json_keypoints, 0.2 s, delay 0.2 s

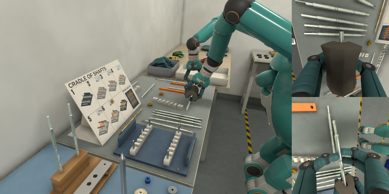R 487 -106 128, -16 2 -99, -99 1 16, 3, tips 0 -11 129, 12 8 130, -12 10 131. L 489 29 104, 40 1 -92, 92 0 40, 9, tips 0 15 146, 12 -12 147, -12 -11 147. Base. Camera 370 991 554, 33 -84 -43, -93 -37 1
{"right": {"points": [506.0, -108.2, 246.6, 497.8, -106.0, 126.4, 475.5, -105.7, 130.1], "thumb": [0.0, -10.7, 129.0], "index": [11.5, 8.1, 130.1], "middle": [-11.5, 9.9, 130.6]}, "left": {"points": [440.5, 27.9, 213.6, 501.9, 28.8, 109.5, 475.1, 28.8, 97.8], "thumb": [0.0, 15.0, 145.8], "index": [11.5, -11.6, 146.7], "middle": [-11.5, -10.9, 146.9]}, "base": [0.0, 0.0, 0.000]}

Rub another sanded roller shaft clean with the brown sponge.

{"right": {"points": [521.2, -108.6, 242.7, 495.3, -105.5, 125.1, 476.2, -105.0, 131.0], "thumb": [0.0, 5.3, 118.8], "index": [11.5, -5.1, 121.7], "middle": [-11.5, -8.0, 116.5]}, "left": {"points": [427.7, -9.7, 206.7, 499.9, -8.8, 110.3, 482.9, -8.9, 99.7], "thumb": [0.0, 11.6, 144.8], "index": [11.5, -9.6, 146.1], "middle": [-11.5, -8.9, 146.3]}, "base": [0.2, -0.1, 0.000]}
